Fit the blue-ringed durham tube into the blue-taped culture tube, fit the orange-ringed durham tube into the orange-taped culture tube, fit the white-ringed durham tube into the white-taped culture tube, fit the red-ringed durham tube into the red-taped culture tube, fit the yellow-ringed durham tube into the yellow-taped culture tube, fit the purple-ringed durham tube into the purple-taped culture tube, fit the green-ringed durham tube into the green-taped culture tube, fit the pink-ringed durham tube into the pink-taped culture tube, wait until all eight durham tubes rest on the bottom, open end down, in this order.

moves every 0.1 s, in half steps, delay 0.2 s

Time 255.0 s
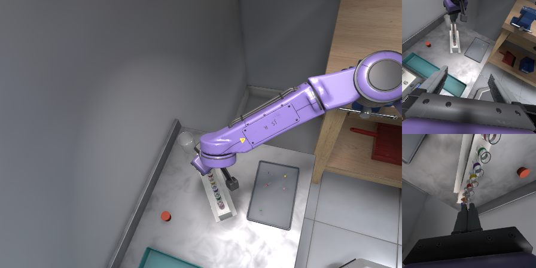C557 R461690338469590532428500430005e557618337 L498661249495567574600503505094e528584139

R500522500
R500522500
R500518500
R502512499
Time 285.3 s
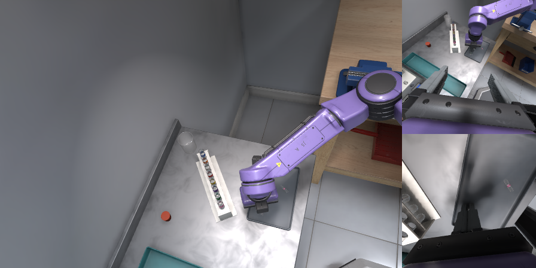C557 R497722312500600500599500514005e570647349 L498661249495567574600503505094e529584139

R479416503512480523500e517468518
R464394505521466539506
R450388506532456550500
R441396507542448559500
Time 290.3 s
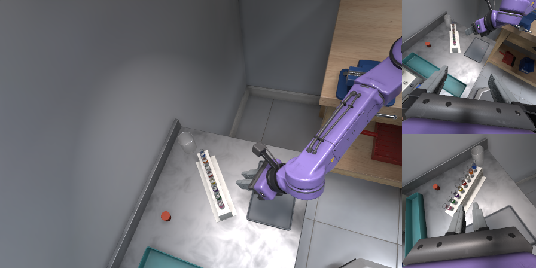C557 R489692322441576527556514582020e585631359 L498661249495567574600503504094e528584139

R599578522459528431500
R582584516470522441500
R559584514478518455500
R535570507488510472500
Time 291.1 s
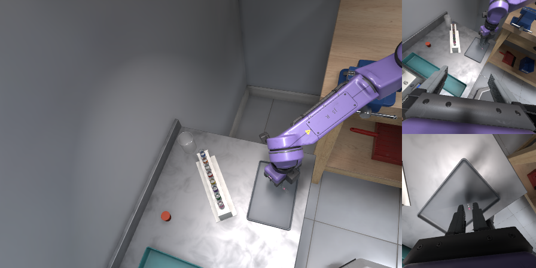C557 R515715328500600500579500562020e589635360 L498661249495567574600503505094e528584139

hold
hold
R500498500
hold
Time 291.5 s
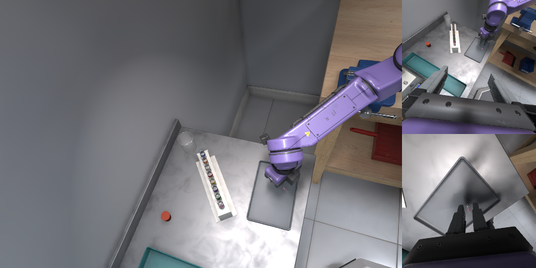C557 R515717328500600500579500562020e589637360 L498661249495567574600502505094e528584140

hold
R500498500
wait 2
R499506498
R498514497
R498522497
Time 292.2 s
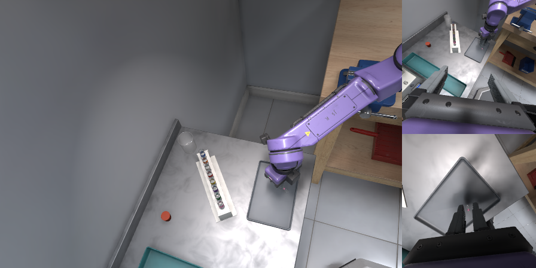C557 R515716328500600500579500562020e589637360 L498661249495567574600503505094e528584140

R496526498
R498524497
R499520498
R500512500
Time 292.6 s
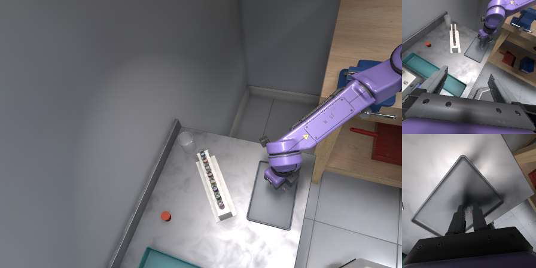C557 R515720327500600500579500562020e588638359 L498661249495567574600503505094e528584140

hold
hold
hold
hold
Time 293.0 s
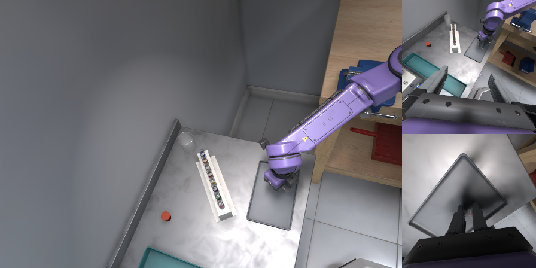C557 R515722327500600500579500562020e587639359 L498661249495567574600503505094e528584140

hold
hold
R500502500
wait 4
R500500500500500500486
hold
hold
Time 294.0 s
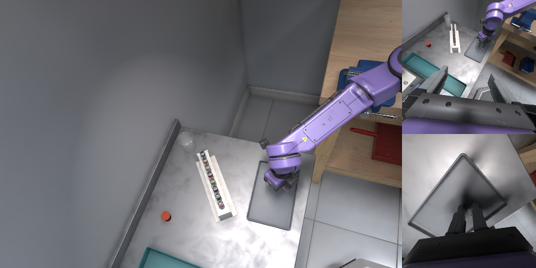C557 R515722327500600500579500562020e587639359 L498661249495567574600503505094e528584140

hold
R500496500500500500497
R499484498
R493464497500500504500
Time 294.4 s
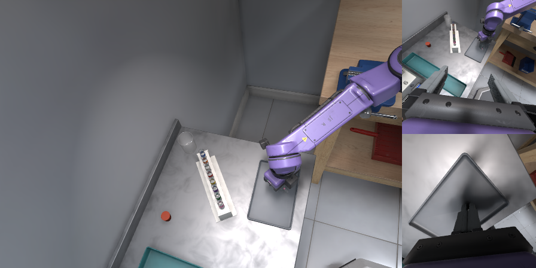C557 R515722327500600500579500562005e587639359 L498661249495567574600503505094e528584140

R481434492505494516506
R462406488513488530500
R440394478522480545500
R422392470529476557500
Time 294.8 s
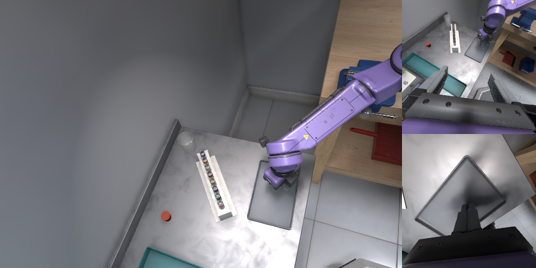C557 R514717327497600501578502562004e588637359 L498661249495567574600503505094e528584140

R409402464534472566500
R400412462539470570500
R395424460545472571500
R392434460550472572500e448506480
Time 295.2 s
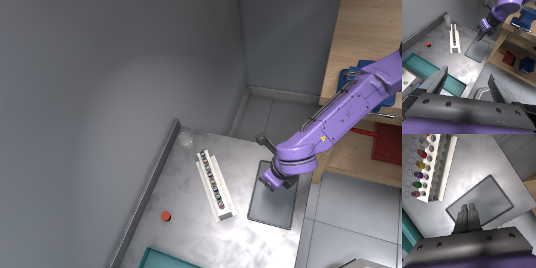C557 R502699323467593514567513573005e589631360 L498661249495567574600503505094e528584140

R392448460556476574500
R395462460557478573500
R406478463553482566500
R422496467545486557500
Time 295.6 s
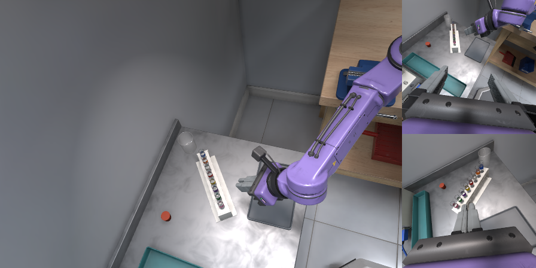C557 R483687316430565529548513587005e581631357 L498661249495567574600503504094e528584139

R449512477532492539500
R472522484519496524500
R490518494509498511500
hold
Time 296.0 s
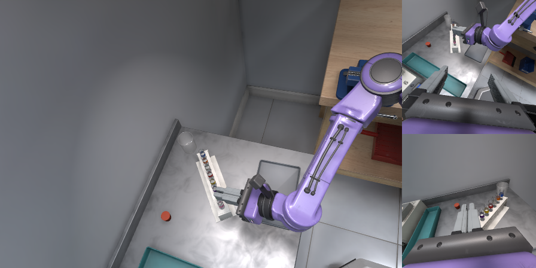C557 R469685311411528535537502593005e568636349 L498661249495567574600503505094e529584139

R500504500
hold
hold
hold
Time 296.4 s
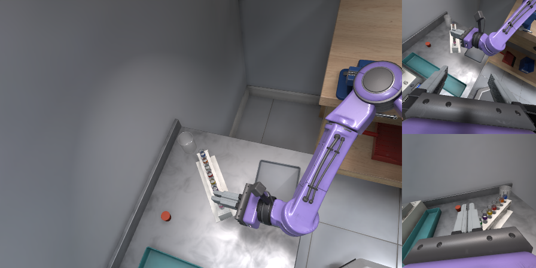C557 R468687310409522536536500593005e566638348 L498661249495567574600503505094e528584139

hold
R500506500
R500514500
R500522500
R500526500
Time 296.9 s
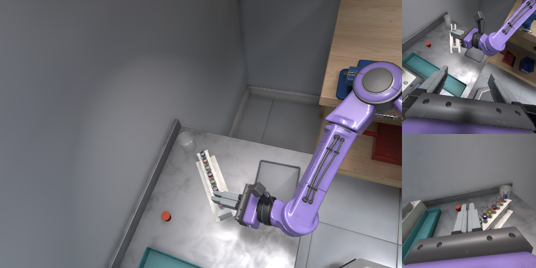C557 R467688310409522536537500593005e566638348 L498661249495567574600503505094e528584139

R501524502
R500520500
R500514500
hold
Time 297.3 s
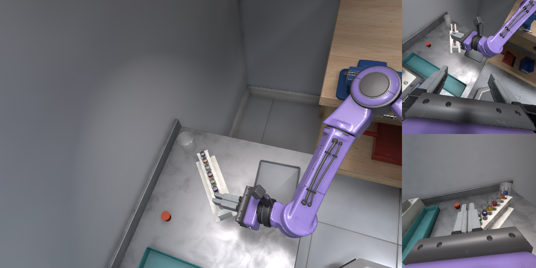C557 R467692310409522536537500593005e565640347 L498661249495567574600503505094e528584139

hold
hold
R500498500500500500540
R500498500500500500540
R500498500500500500540
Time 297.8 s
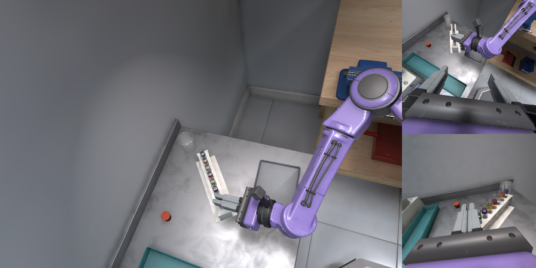C557 R467693310409522536537500593005e565641346 L498661249495567574600503505094e528584139

R500500500500500500540
R500500500500500500537
hold
R500498500
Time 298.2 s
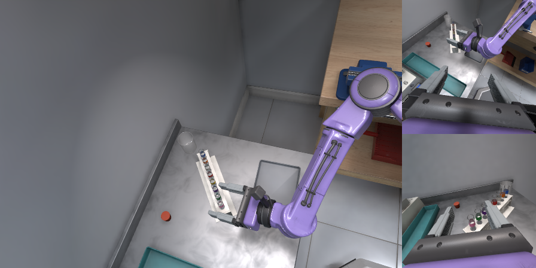C557 R467693310409522536536500593084e565641346 L498661249495567574600503505094e528584139

R502488499
R504472500
R516444495
R527422491
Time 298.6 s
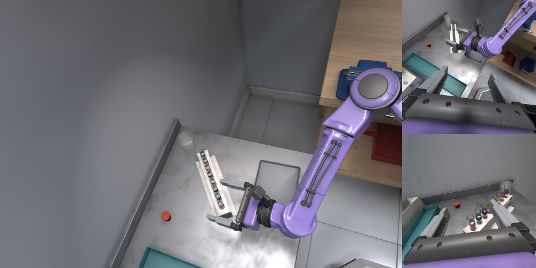C557 R467693310409522536536500593094e565640347 L498661249495567574600503505094e528584139

R544406483
R555404479
R562414475
R560428476
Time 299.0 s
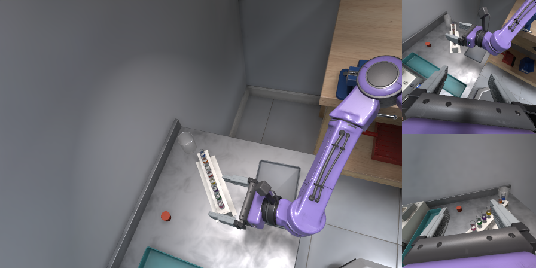C557 R471681308409522535536500593094e568634349 L498661249495567574600503504094e528584139

R547448481
R532464488
R518482494
hold
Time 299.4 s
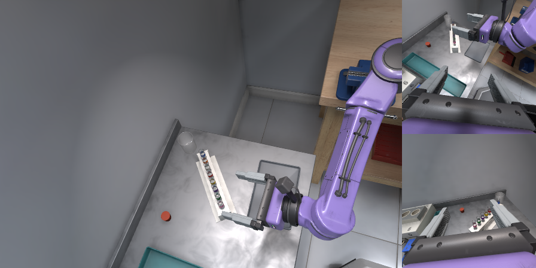C557 R482668304409522535536500593094e573627352 L498661249495567574600503504094e528584139

hold
hold
hold
hold
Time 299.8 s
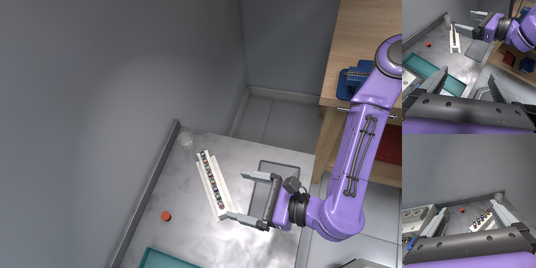C557 R484666304409522536537500593094e573626352 L498661249495567574600503505094e528584139

hold
hold
hold
hold
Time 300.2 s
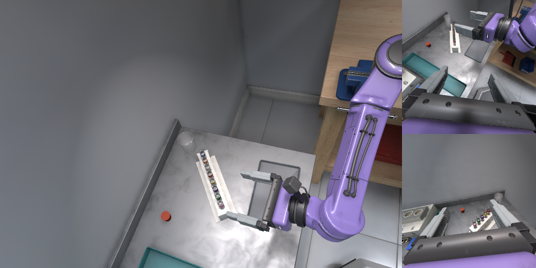C557 R484666303409522536537500593094e573626352 L498661249495567574600503505094e528584139

hold
hold
hold
hold
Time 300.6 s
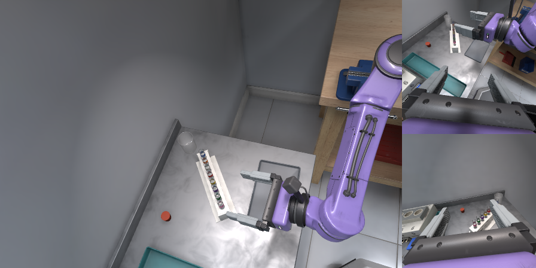C557 R484666303409522536537500593094e573626352 L498661249495567574600503505094e528584139

hold
hold
hold
hold
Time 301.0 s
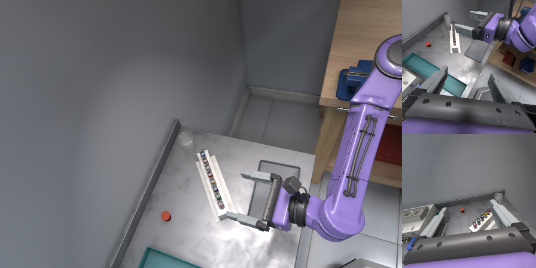C557 R484666303409522536537500593094e573626352 L498661249495567574600503505094e528584139

done
